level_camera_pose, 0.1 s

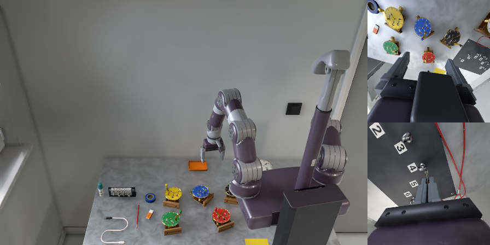R 693 1583 1494, 0 100 0, 23 0 97, 7. L 162 1309 1478, 0 100 0, 98 0 20, 94. Base. Camera 1645, 1 59 81, 100 -1 0
R673896623500600500523500597007 L541827620500600500598500520094 B500500500

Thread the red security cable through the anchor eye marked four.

R674896623501600501524499597000 L540827620
